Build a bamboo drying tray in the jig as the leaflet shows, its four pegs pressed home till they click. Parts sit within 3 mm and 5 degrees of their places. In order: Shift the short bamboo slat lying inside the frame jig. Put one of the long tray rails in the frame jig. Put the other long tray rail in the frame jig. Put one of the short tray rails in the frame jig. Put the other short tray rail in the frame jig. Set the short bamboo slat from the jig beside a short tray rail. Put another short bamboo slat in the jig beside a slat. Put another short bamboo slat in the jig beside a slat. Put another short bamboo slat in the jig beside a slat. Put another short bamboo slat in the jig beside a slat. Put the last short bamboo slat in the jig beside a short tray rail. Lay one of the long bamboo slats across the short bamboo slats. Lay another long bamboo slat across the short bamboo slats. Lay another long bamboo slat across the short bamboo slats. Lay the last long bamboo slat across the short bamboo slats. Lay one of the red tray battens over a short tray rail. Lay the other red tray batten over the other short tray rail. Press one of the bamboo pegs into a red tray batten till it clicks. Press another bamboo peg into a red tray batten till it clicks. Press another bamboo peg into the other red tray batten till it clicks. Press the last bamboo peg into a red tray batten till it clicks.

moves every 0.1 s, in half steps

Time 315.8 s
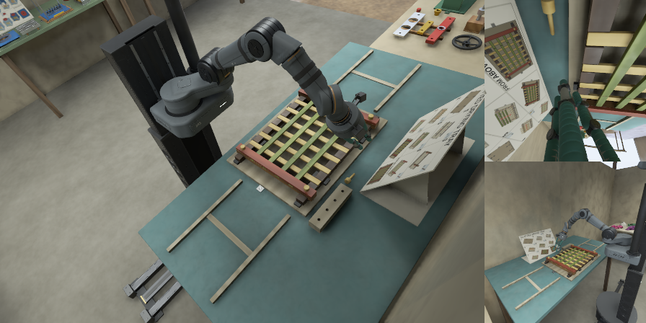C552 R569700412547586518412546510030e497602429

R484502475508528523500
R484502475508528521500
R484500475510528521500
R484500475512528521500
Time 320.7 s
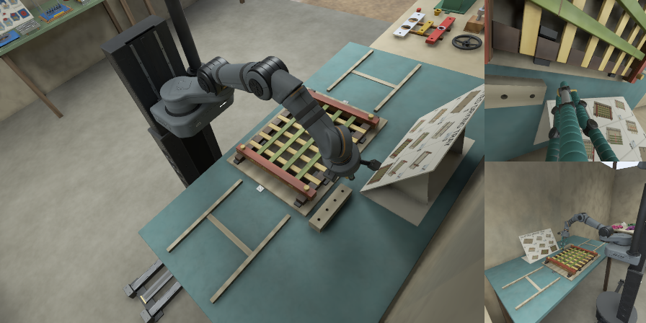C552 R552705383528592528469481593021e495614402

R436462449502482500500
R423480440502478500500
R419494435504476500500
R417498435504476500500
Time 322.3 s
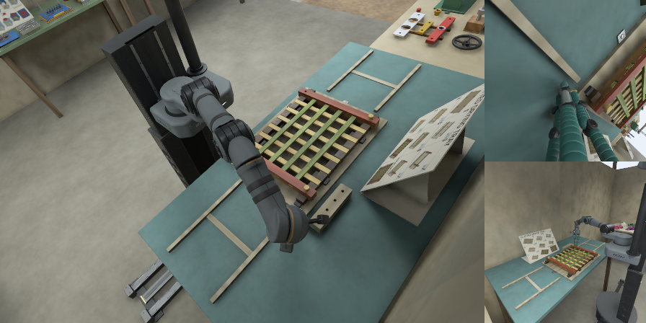C552 R504714345510591540428479566021e471629365

R500500500
hold
hold
R500504500
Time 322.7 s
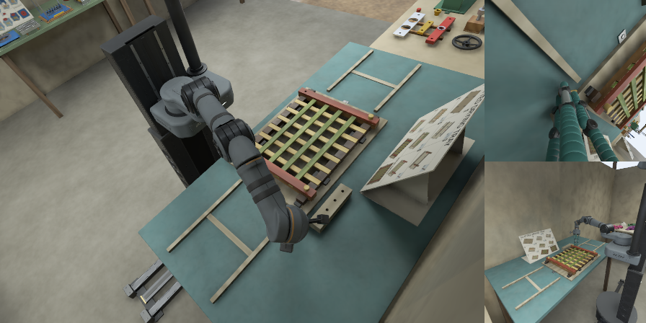C552 R504714345510591540428479566021e471629365

R500508500
R500508500
R500508500
R500510500
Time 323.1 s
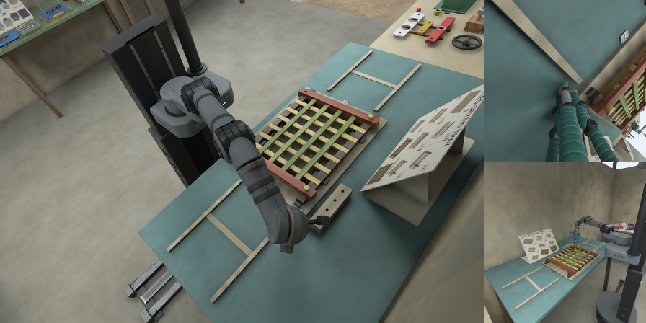C552 R504715345510591540428479566021e471630365

R500508500
R500506500
R500500500
hold
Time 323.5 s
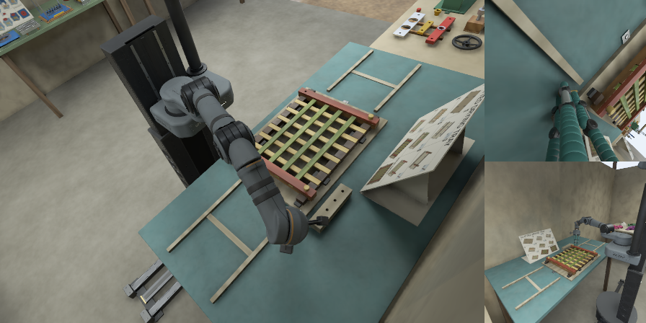C552 R504716345511591540428479566021e471630365

hold
hold
hold
hold
R500500500500500500511
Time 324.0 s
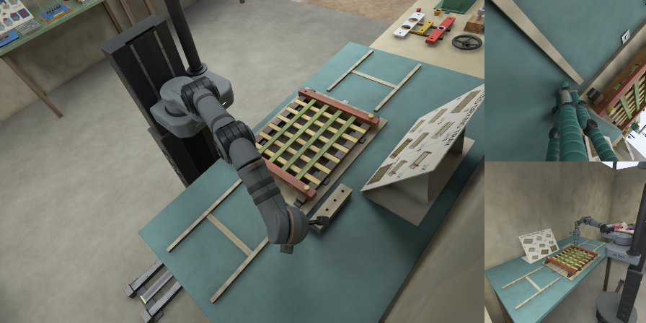C552 R504716345510591540428479566021e471630365

hold
hold
hold
hold
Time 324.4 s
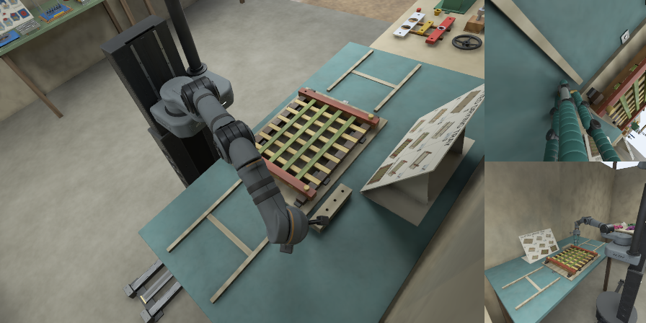C552 R504716345510591540428479566031e471630365

hold
R502496500
R502480500
R500470500500502500500
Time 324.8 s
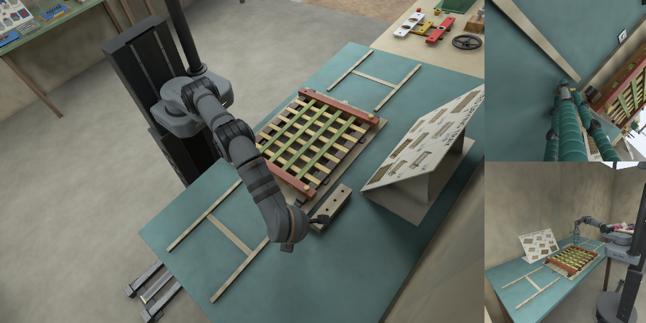C552 R504713345510591540428479566032e471629366

R498474500498504502500
R498482500496510502500
R500486500494518503500
R498484498490524505500
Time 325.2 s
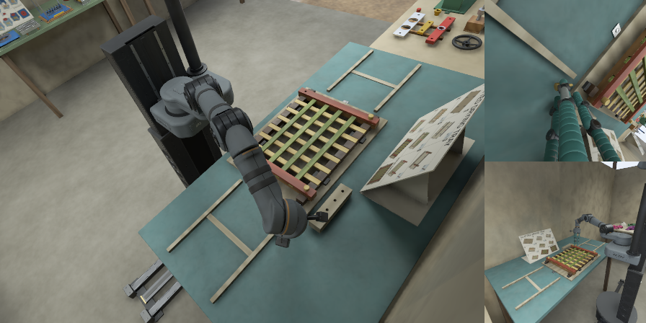C552 R503709345513593535436481574032e471622368

R494484498487530507500
R490486497487532509500
R488490497489532509500
R484492497489532511500
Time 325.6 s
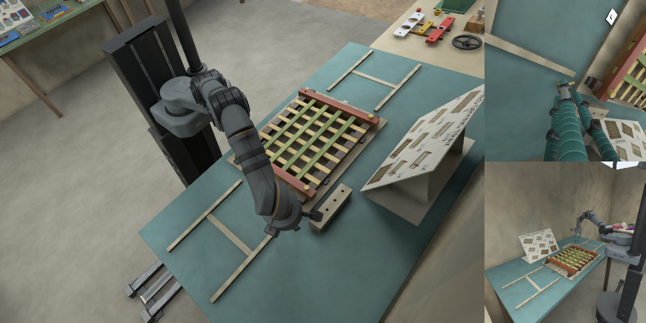C552 R502706344515596524455485588032e470612376

R484494497491534511500
R484496497491534511500
R484500497491532511500
R484502499493532511500
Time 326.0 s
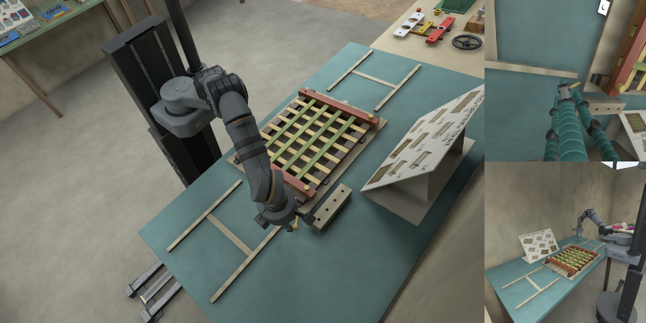C552 R498706344512598514480489597032e470607383

R482500497493534511500
R480502496495534510500
R482506499495534510500
R482510499497532510500
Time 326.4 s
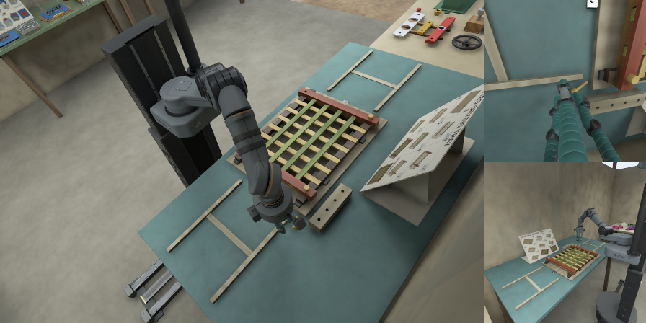C552 R494707343507600507511493599032e470606387

R486512499497530508500
R488514497498524506500
R492518499500514504500
R496518500500506502500
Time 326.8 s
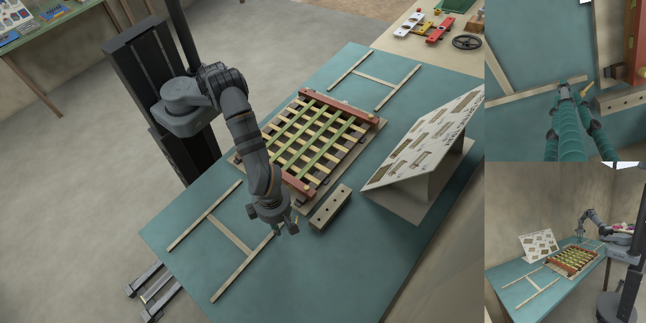C552 R491710343505600505526494596032e471607387

R498510500500502500500
hold
R500498500
hold
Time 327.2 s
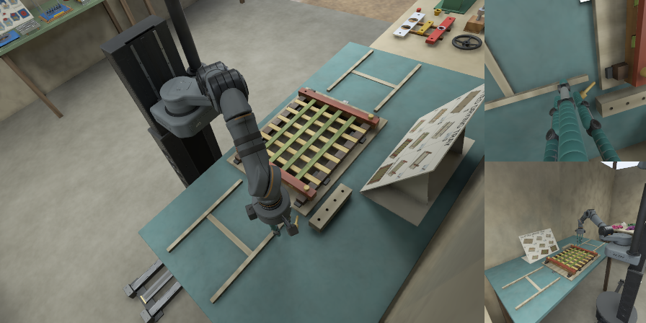C552 R491711343505600505527494596032e471608387

R510500499
R526498496
R541500493
R551502490498500500500
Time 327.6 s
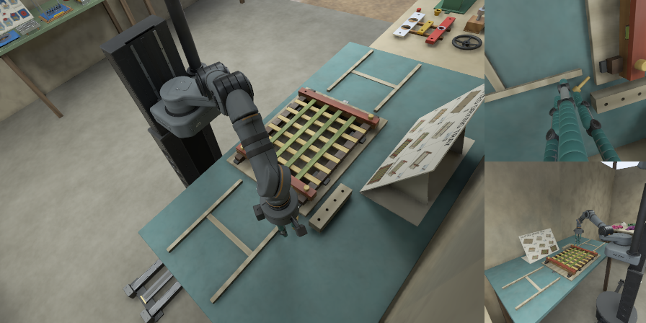C552 R498711342505600505527494596032e473609386

R545508492
R524516496
R506524500
R502524500
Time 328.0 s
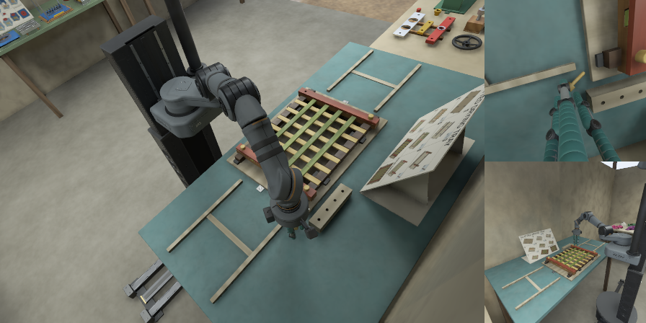C552 R503714341505600504527495596032e477613385

R500518502
R502508500
hold
R500500500
hold
